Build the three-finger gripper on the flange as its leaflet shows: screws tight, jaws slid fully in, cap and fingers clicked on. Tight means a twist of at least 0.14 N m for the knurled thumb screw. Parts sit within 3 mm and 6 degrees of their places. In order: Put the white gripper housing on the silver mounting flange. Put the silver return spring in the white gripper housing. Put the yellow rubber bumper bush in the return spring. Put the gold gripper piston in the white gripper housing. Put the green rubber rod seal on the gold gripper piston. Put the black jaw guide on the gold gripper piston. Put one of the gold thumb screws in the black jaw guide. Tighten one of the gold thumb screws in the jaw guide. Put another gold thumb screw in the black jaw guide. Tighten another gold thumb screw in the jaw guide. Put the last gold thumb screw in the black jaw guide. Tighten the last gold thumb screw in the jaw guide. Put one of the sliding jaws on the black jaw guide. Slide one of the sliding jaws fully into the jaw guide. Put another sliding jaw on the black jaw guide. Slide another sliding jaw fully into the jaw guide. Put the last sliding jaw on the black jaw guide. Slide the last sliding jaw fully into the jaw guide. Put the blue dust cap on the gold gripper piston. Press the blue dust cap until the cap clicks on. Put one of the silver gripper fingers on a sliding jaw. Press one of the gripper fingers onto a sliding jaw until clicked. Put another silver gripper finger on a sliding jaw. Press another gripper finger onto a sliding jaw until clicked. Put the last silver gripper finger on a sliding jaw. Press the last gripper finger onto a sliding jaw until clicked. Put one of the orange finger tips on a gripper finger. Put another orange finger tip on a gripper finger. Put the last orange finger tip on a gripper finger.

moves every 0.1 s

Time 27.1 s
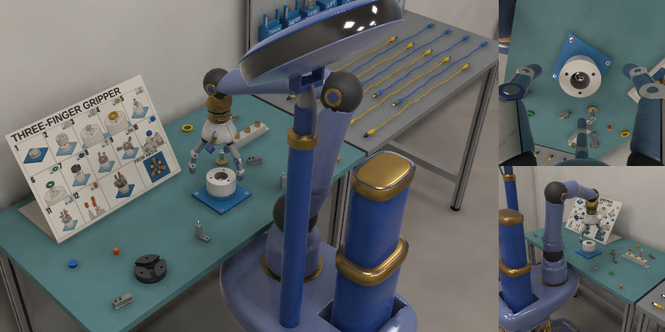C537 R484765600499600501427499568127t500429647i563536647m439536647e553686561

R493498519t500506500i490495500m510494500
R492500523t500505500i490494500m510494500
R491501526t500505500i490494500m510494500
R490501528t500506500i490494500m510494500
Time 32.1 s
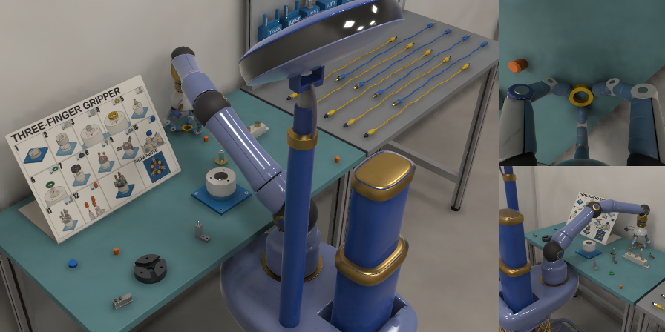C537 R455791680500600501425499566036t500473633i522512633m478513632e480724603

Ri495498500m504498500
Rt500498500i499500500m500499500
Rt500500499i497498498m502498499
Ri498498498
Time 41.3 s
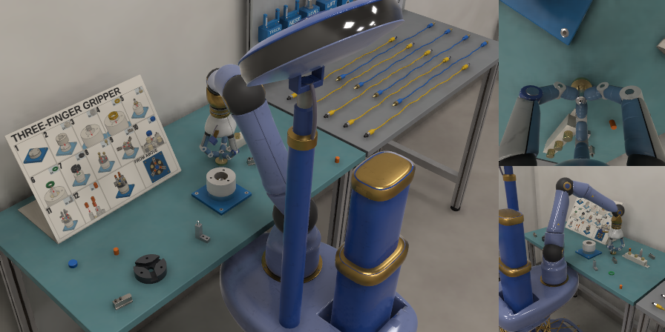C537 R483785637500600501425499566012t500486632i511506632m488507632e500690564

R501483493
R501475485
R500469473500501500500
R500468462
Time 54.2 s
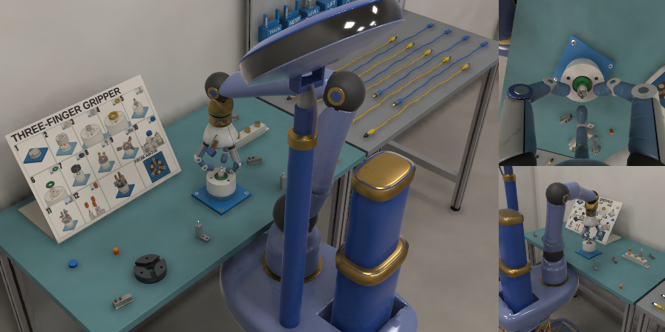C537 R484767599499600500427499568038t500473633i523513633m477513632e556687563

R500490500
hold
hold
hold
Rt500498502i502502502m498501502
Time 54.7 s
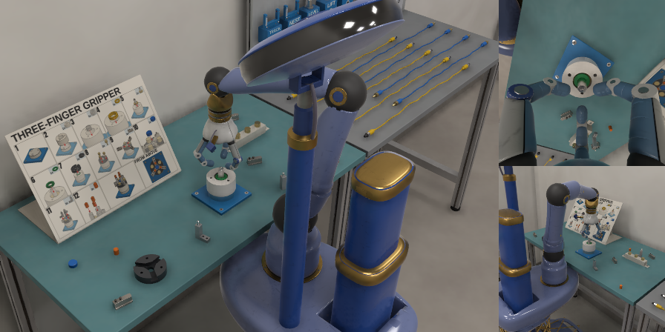C537 R484764599499600499427500568038t500473633i523513633m477513632e557687564

Rt500487510i512507510m488507510
Rt500468516i529517516m470517516
Rt500457512i539522512m461523512
Rt500460504i535520504m465520504
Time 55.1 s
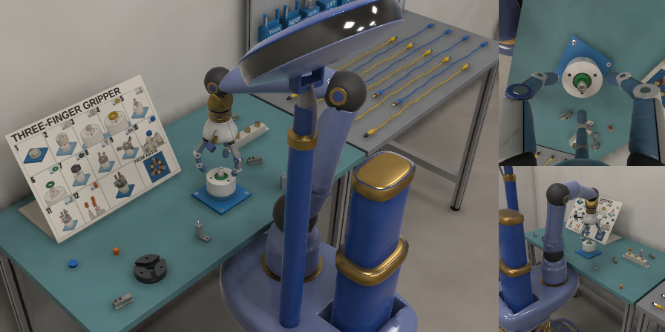C537 R484764599499600499427500568098t500443648i549528649m451528648e557687564

Rt500475498i522513498m478513498
Rt500488498
Rm496502499
hold
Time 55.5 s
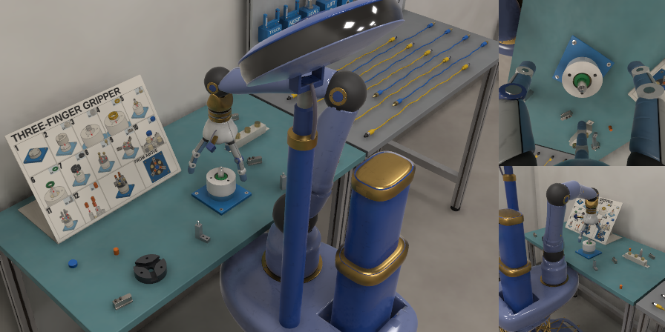C537 R484764599499600499427500568142t500418647i571541647m429541646e557687564

R500498500
R500495500
R497492495500499500500t500507500i495497500m505497500
R492492486500497500500t500512500i490494500m510494500
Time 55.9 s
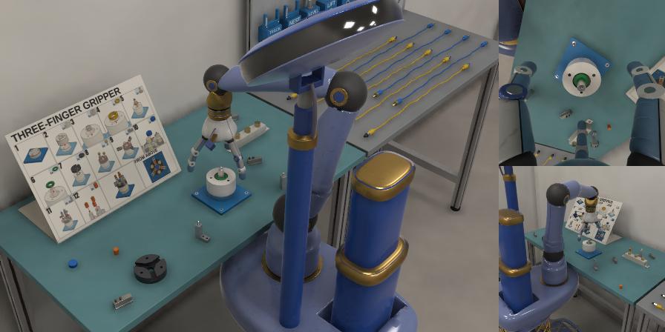C537 R484762597499600500426500567141t500422647i568539647m432539647e557687563

R485495474500493500500t500511500i490494500m510494500
R477499461500490500500t500509500i491495500m510494500
R473504453499489500500t500506500i491495500m510494500
R471507450499488500500t500505500i491495500m510494500e483495502
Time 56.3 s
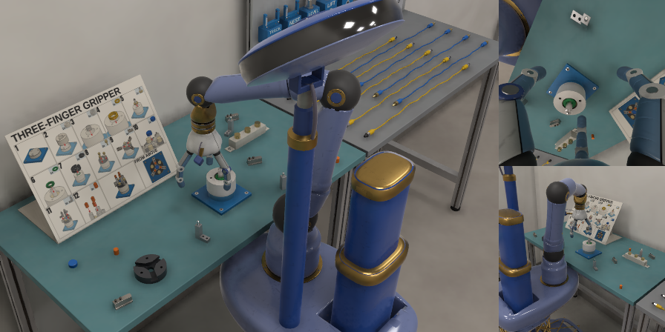C537 R474762580500600500417500556113t500434647i556532647m445532647e553686563

R471509450499487501500t500505500i491495500m508495500
R471510449499487501500t500507500i497498500m504498500
R472511449499488501500t500508500i497498500m502499500
R472513450499488501500t500498500i497498500m504498500
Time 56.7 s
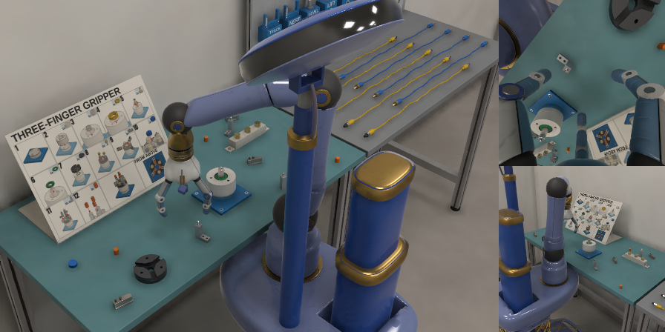C537 R462767558500600500408500539099t500442647i550529647m451528647e542684561

R471514450499488501500t500501500i491495500m509495500
R471515450499488501500i499500500m501500500
R472516452499488501500t500504500i499499500m501500500
R473518453499488501500t500503500i504502500m496502500
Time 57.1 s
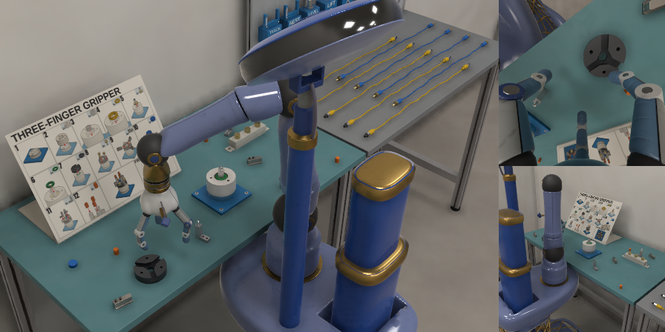C537 R450774536500600500402500522094t500442647i546527647m454527647e526683552

R478518461499490501500
R484517473499493501500
R491514485499496501500
R496508494m499501500
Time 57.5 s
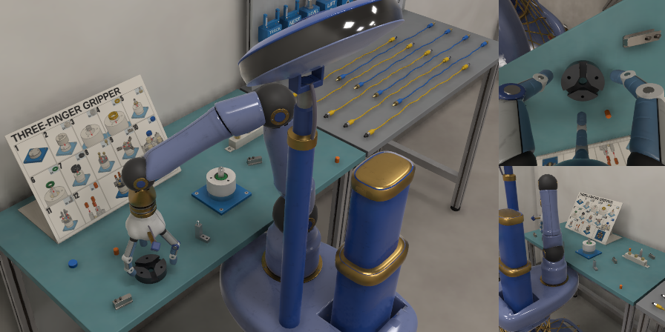C537 R444780526500600500401500513096t500443647i548528647m452527647e516684545

R499503499
hold
hold
hold
R500506500501500500500
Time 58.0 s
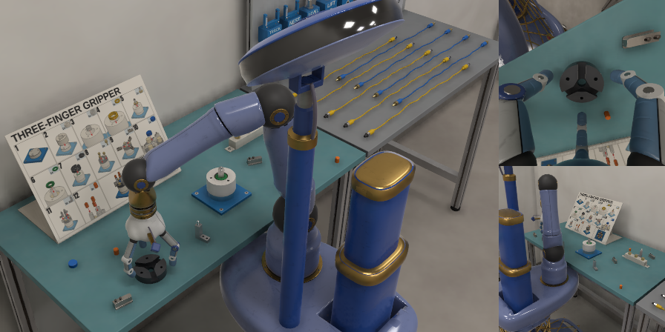C537 R444781526499600499401499513096t500444647i548528647m452528647e516684545

R500512500
R500513500
R501511501
R500509501
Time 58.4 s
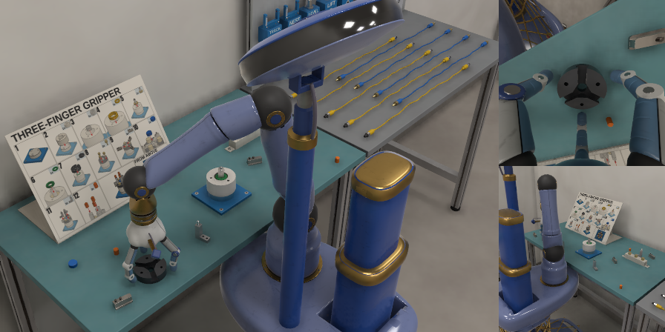C537 R444786526499600500401499513096t500444647i548528647m452528647e514685544

R500507500
hold
hold
hold
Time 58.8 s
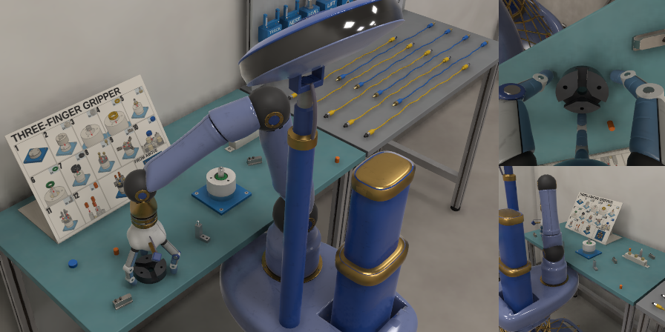C537 R444788526499600500401499513096t500444647i548528647m452528647e513685544

Rt500505500i496498500m504498500
hold
Rm504498500
Rt500503500i496498500m504497500
Ri496498500m504497500
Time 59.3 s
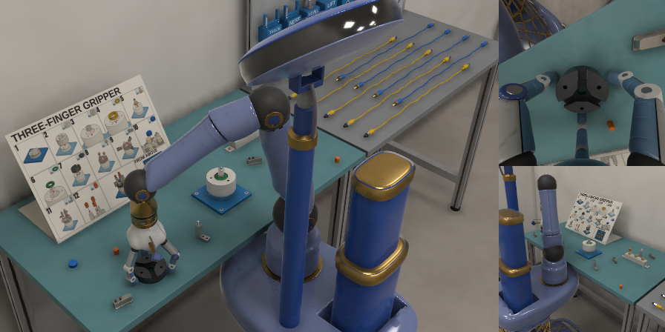C537 R444788526499600500401499513087t500449647i545526647m456526647e513685544

Rt500504500i496498500m504497500
Rt500504500i496498500m504498500
Rt500504500i496497500m504498500
Rt500505500i496497500m504498500
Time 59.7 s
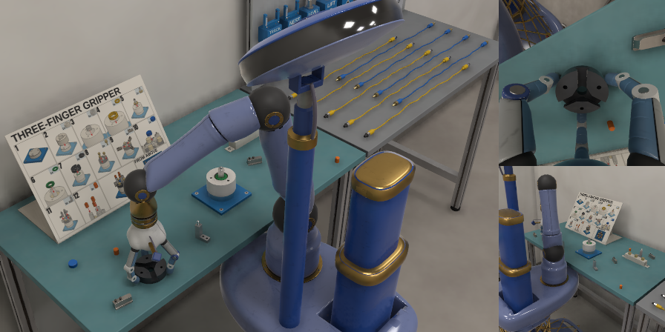C537 R444788526499600500401499513077t500454647i541523647m460523647e513685544

R500500500t500501500i500500499m500500499
Rt500506499i492496499m508496499
Rt500512497i484491496m516491496
Rt500517496i478487494m522488494
hold
hold
Rm520488495
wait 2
R500496500
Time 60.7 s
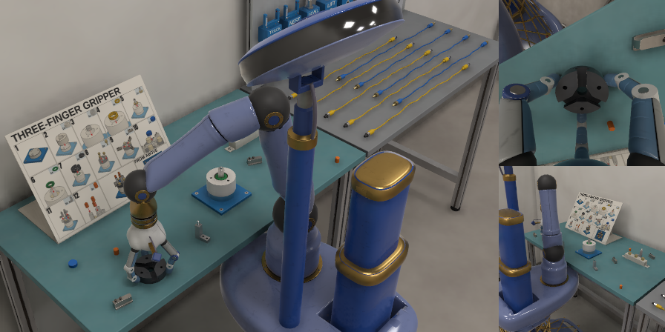C537 R444788526499600500401499513074t500455646i539523646m461522646e513685543

R501491502
R505485509500502500500
R511480519500505500500
R518476531500508500500
